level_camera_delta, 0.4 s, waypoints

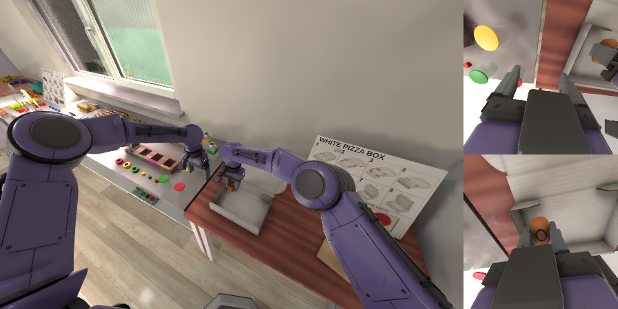R 5 599 436, 0 100 -1, 87 -1 -50, 35. L -148 535 458, 0 100 0, 87 0 -50, 80. Base. Camera 666, 0 68 74, 100 0 0

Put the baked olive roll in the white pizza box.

R500548500501500500499 L500501500499500501500 B500500501
